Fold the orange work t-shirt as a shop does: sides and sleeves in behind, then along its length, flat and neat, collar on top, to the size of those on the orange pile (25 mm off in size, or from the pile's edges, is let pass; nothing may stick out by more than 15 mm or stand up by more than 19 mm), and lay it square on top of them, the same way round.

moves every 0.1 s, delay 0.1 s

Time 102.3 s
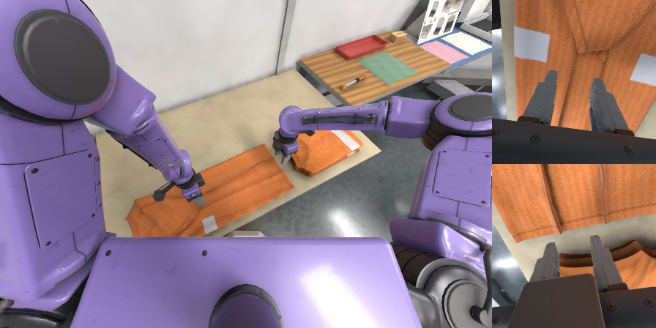C562 R535651340502600495458506591040e596557303 L456651296506599488454514588040e459515284 E500562

R475500514501494500500 B494500478
R476500513500494500500 L499500499 B495500478
R476500512500494500500e480509510 L499500499 B495500479
R476499512500494500500e480508509 L499500499 B495500480
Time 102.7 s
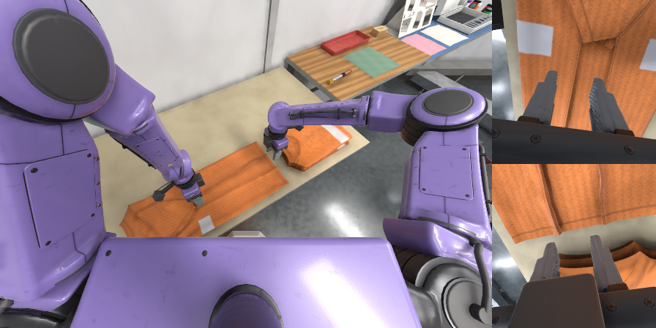C562 R527651345503600495452506587040e588558307 L455651296506599488454514588040e458515284 E500562

R476500510500494500500 L499500499500499500500 B495500481
R477499510500495501500 L499500499 B495500482
R478500509500495500500 L498500499 B496500483
R479500508501495500500 B496500484
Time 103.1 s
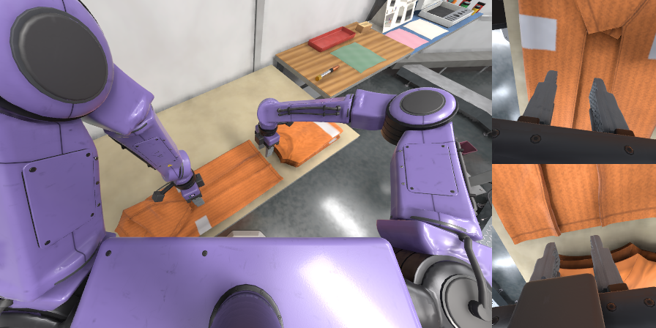C562 R519651348503600495446506584040e581561309 L455651295506599488454514588040e458515284 E500562

R480500508501495500500 B496500485
R481500507501496501500 L499500499500499500500 B496500486
R482499506500496501500 B497500487
R483500505500497500500 L498500499 B497500488
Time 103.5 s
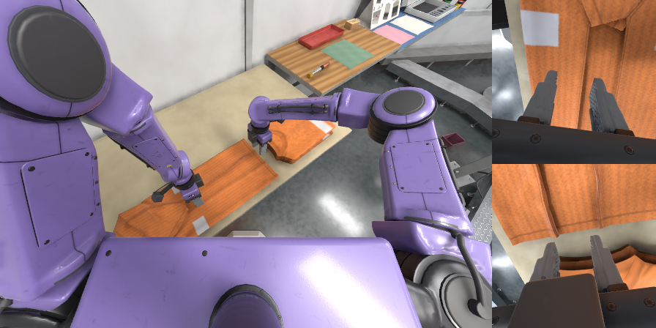C562 R512651350503600496442505581040e575562311 L455651295506599488453514587040e457515284 E500562

R484500505500497500500 L498500499 B498500489
R486500504500497500500 L497500499 B498500491
R487500503500497500500 L498500499500499500500 B498500493
R488500503500497500500 L498500498 B498500494
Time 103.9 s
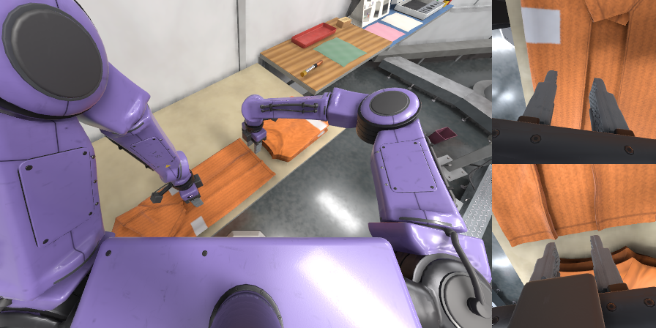C562 R508651352503600495439506579040e570563312 L454651295506599488453514587040e457514284 E500562

R490500502e492506501 L498500498e493499502 B499500495
R492500502501498500500 L498500498500499500500e493499502 B499500496
R493500501 L498500499 B499500497
R495500501 L498500499
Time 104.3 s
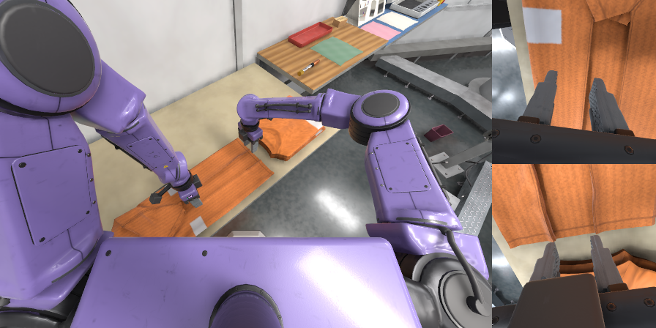C562 R504651352504600496437506577040e567564312 L453651294507599488452514586040e455514285 E500562

R496499500500499500500 L498500498
R496500500 L498500498500499500500
hold
hold
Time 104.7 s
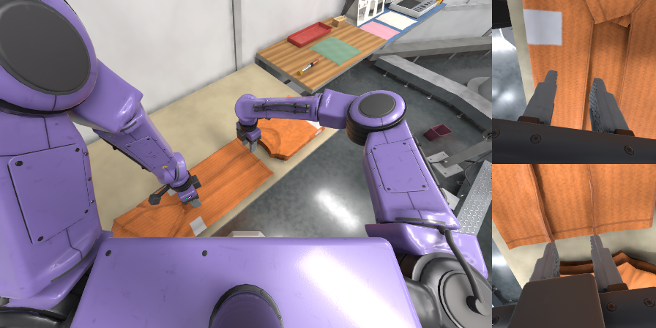C562 R503651353504600496436506577040e566565312 L453651294507599488451514586040e454514285 E500562

hold
hold
R504500496500503500500
R507500492500507500500
R510500488500511500500
